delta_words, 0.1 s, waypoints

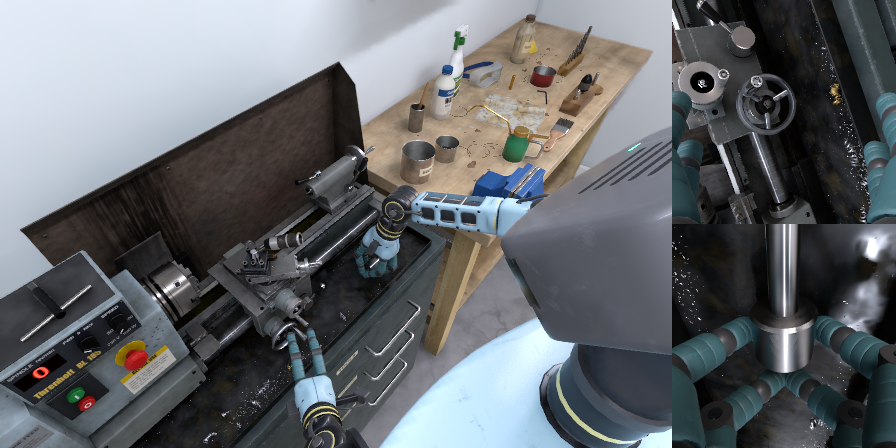R 61 829 612, -29 95 -6, 72 17 -67, 32, tips 19 -24 130, 19 24 131, -19 5 130, -19 -4 130. L -79 753 326, -27 50 82, 4 86 -51, 112, tips 19 66 131, 19 -66 131, -19 -66 131, -19 66 131. Camera 857, -2 73 68, 100 3 0

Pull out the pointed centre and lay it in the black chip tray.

R down 1 tipaway 0 close 15t500521493i500466484m500472480r500530479 L left 1 down 1 tipaway 0t500500500m500500500r500500500
